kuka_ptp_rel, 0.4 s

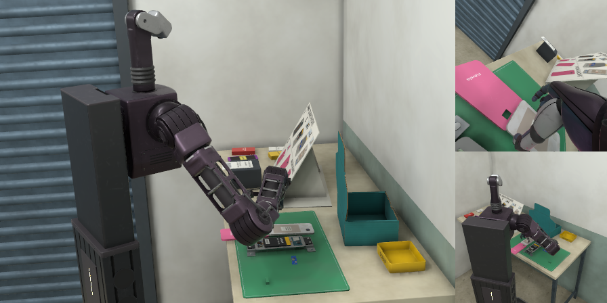R joints 17 38 -39 115 51 -65 -19, 397 -75 848, 2 -1 -100, 45 89 0, 44, tips 13 0 102, 13 78 103, 5 37 62, -8 34 56, -18 33 50. Torso joints 722. Base. Camera -600 -1615 1681, 46 83 -31, 86 -50 -5

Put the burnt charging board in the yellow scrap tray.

PTP_REL {A1 -2.98, A2 3.29, A3 1.12, A4 3.04, A5 0.60, A6 1.46, A7 0.17}
GRIP(19.6)
SET_thumb({thumb_x 1.4, thumb_y 13.1, thumb_z -6.6})
SET_index({index_x 1.1, index_y -16.4, index_z -9.0})
